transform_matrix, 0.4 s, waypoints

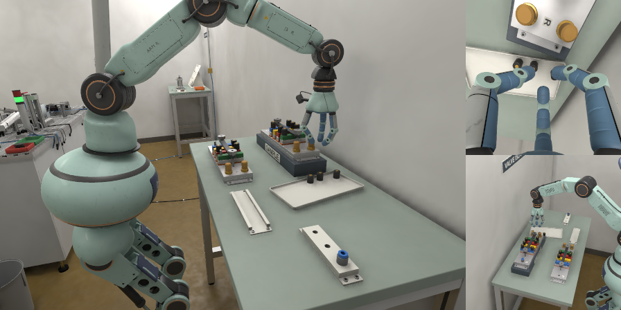R 574 -160 123, -2 1 -100, 98 -18 -2, 26, tips 0 -21 146, 18 11 146, -18 10 147. Base. Camera 125 -886 390, 22 91 -35, 97 -25 -4
matrix: 0.177 0.984 -0.016 0.574 0.984 -0.177 0.012 -0.160 0.009 -0.018 -1.000 0.123; gripper: 0.026; thumb: 0.000 -0.021 0.146; index: 0.018 0.011 0.146; middle: -0.018 0.010 0.147
base: 0.000 0.000 0.000

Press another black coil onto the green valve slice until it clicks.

matrix: -0.120 0.993 -0.002 0.617 0.993 0.120 0.000 -0.202 0.000 -0.002 -1.000 0.062; gripper: 0.025; index: 0.017 0.010 0.147
